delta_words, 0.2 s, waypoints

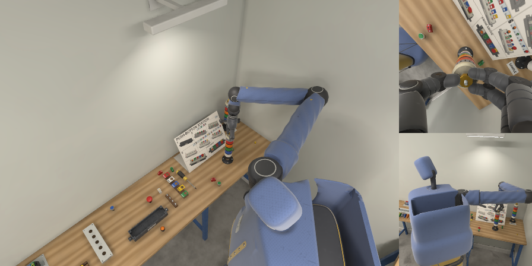R 195 1292 1130, -1 100 1, -2 -1 100, 13, tips 0 -21 159, 15 13 159, -15 16 159. Base. Camera 2386, -1 75 66, 100 1 0

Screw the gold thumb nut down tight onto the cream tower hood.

R right 1 away 1 tipaway 0 open 2t500498500i500501500m500501500 B500500500
